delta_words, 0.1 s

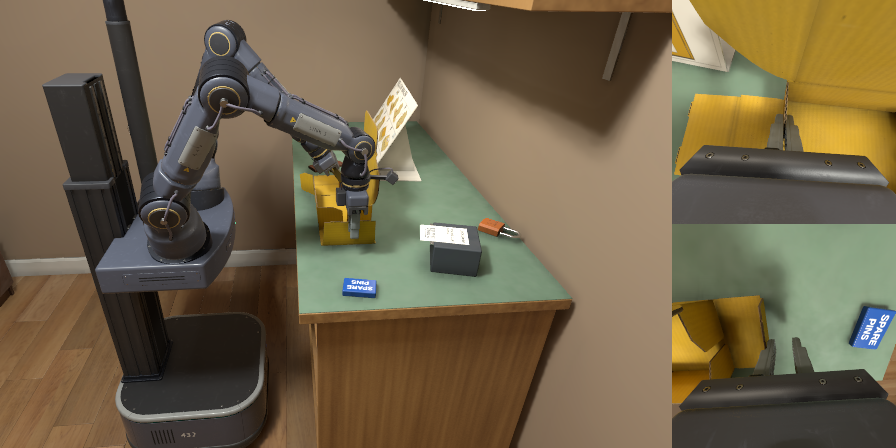R 53 560 947, 0 100 0, 11 0 -99, 23. L 37 580 1280, 57 82 7, 12 0 -99, 2. Base. Camera 626, 1 50 87, 100 -2 0

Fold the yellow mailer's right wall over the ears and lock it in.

R left 3 up 22 away 25 tipaway 0 open 10 L right 1 down 3 near 2 tipleft 1 close 2 B500500500
